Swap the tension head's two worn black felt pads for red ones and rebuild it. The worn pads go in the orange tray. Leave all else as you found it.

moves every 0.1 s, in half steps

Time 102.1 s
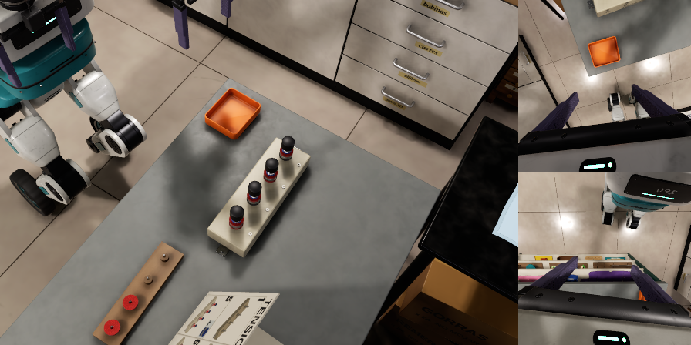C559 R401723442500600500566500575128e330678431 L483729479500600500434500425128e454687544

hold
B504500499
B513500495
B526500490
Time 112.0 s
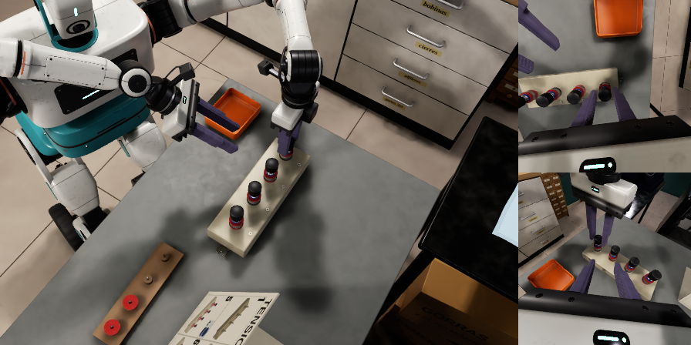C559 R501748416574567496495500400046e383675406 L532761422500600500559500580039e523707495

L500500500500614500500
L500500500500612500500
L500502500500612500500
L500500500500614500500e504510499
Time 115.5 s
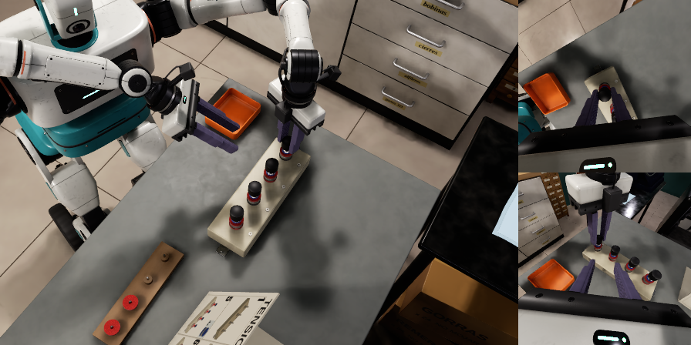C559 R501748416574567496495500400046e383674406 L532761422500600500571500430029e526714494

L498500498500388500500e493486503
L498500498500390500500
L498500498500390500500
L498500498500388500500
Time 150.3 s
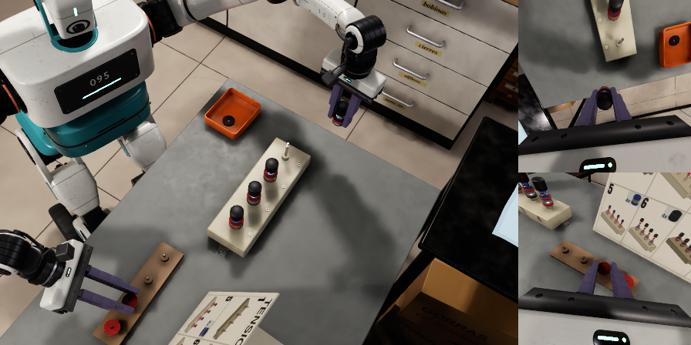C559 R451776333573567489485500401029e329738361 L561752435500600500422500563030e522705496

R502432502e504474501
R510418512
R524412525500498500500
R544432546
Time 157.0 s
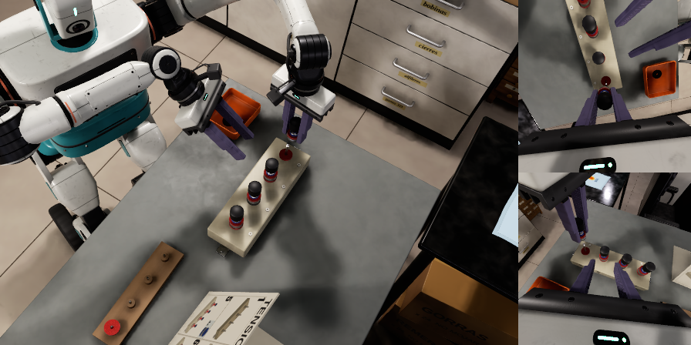C559 R504749410562576478465501406046e401700382 L534753423500600500422500563030e518700495

R407500463505528513500e451472490 L487500493
R413500466504526513500
R436500475502520511500 L500500500
R460502484502512509500
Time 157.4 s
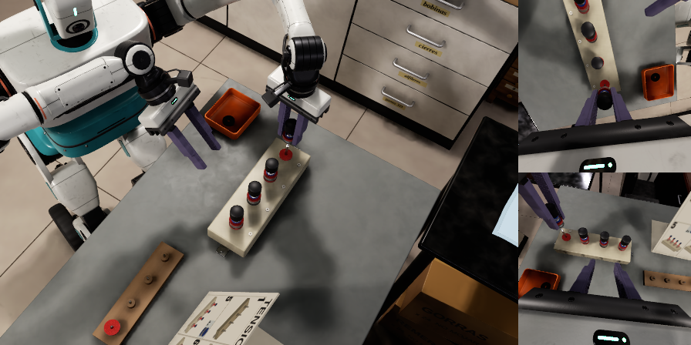C559 R487748403551581470448501414046e392695379 L532753422500600500422500563030e518699494

R481502492501506504500
hold
hold
hold
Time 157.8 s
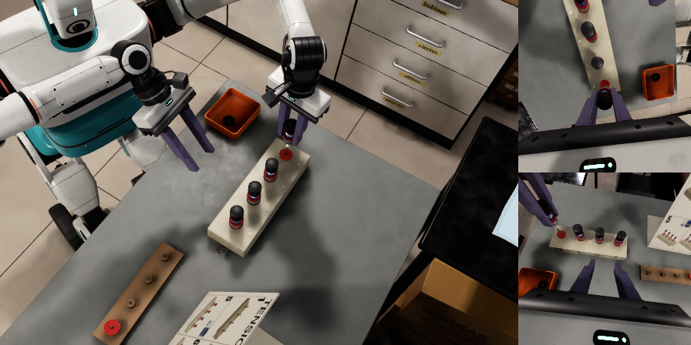C559 R484749402549582469446500416046e390694379 L532753422500600500422500563030e518699494

L500508500
L500516502
L502522502
L500524500
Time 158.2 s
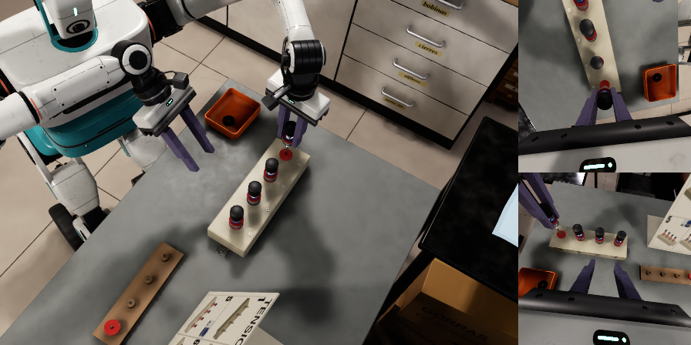C559 R484749402548582469446500416046e391694379 L532756422500600500422500563030e519701495

L500520500
L500514500
hold
hold
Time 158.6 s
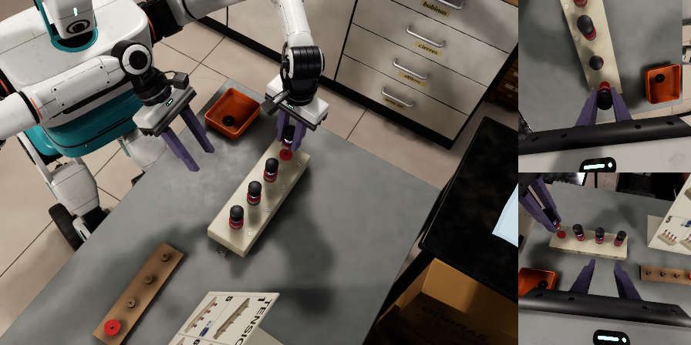C559 R484749402548582469446500416046e391694379 L532759422500600500422500563030e520702496

hold
L500510500
L500522500
L500534500
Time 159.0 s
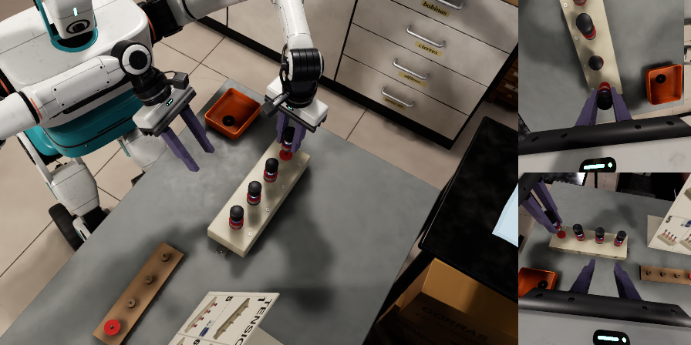C559 R484749402548582469446500416046e391694379 L532762422500600500422500563030e520702496

L500538500
L500534500
L500524500500500500511
L500512500
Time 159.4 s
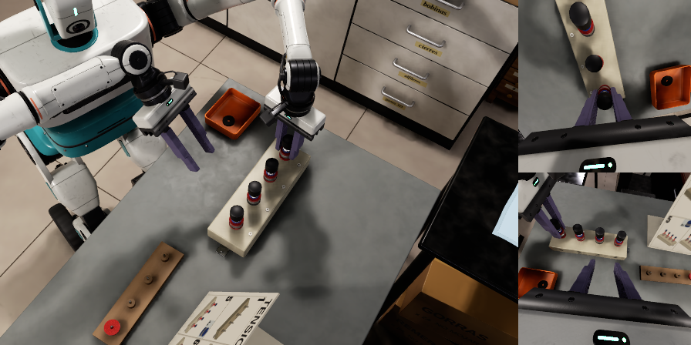C559 R484749402548582469446500416046e391694379 L532769422500600500422500563030e522705497

L500504500
hold
hold
L500492500
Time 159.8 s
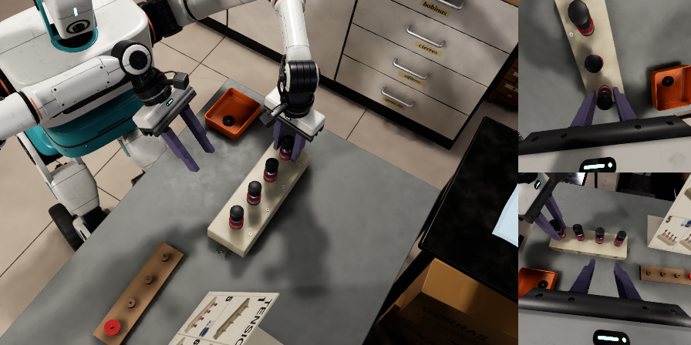C559 R484749402548582469446500416046e391694379 L532770422500600500422500563041e522705497

L500482500
L500470500
L500464500
L500470500
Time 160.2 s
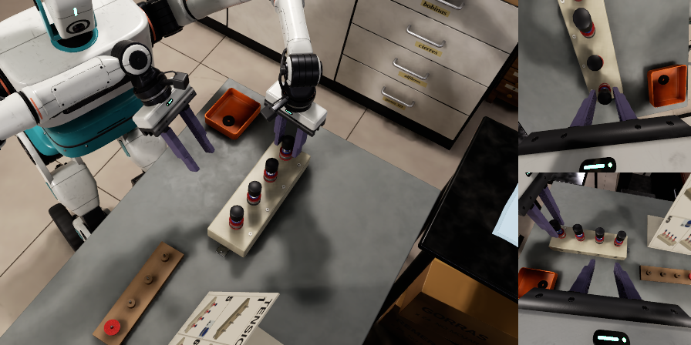C559 R484749402548582469446500416046e391694379 L532765422500600500422500563041e521703496

L498480500500500500482
L500490500
hold
L500500500
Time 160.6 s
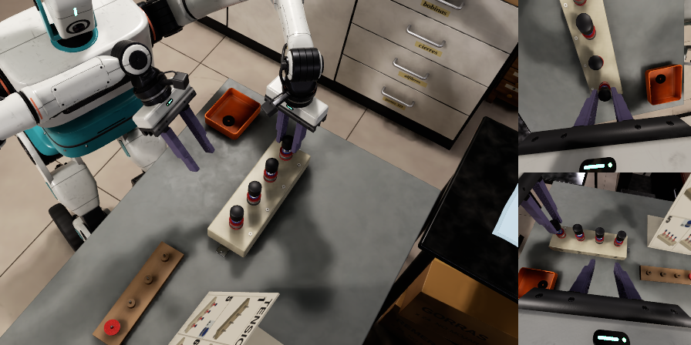C559 R484749402548582469446500416046e391694379 L532761422500600500422500563030e520702496

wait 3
L500500500500500500490
hold
hold
L500500500500548500500
L500500500500596500500e506510499
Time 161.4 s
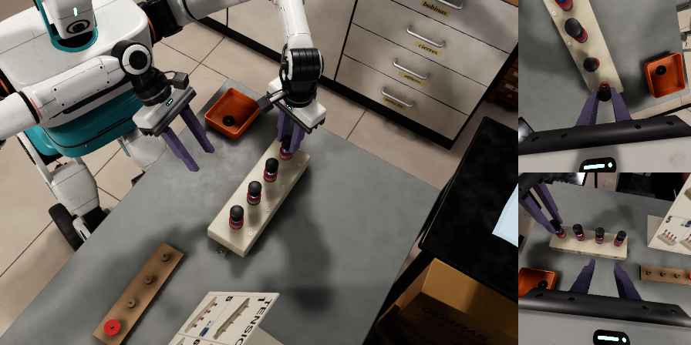C559 R484749402548582469446500416046e391694379 L532761422500600500441500581029e521703496

L500500500500610500500
L500502500500612500500
L500500500500612500500
L500500500500612500500
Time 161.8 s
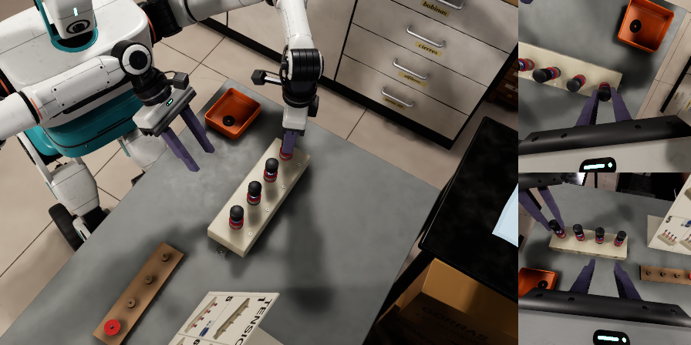C559 R484749402548582469446500416046e391694379 L532761422500600500523500597029e523707496

L500500500500612500500e504510499
L500500500500612500500
L500500500500612500500
L500500500500612500500
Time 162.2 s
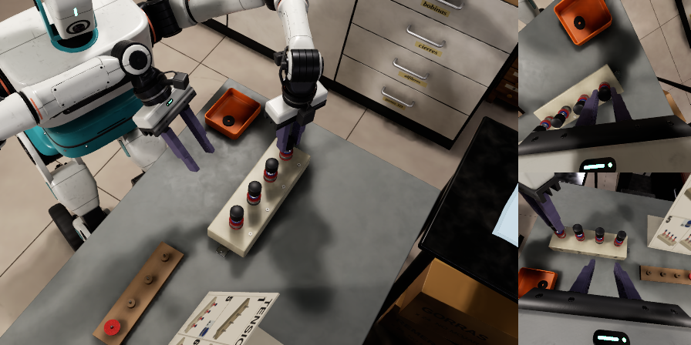C559 R484749402548582469446500416046e390695379 L532761422500600500589500546029e524710495

L500502500500612500500
L500502500500612500500e504508501
L500502500500612500500
L500502500500612500500
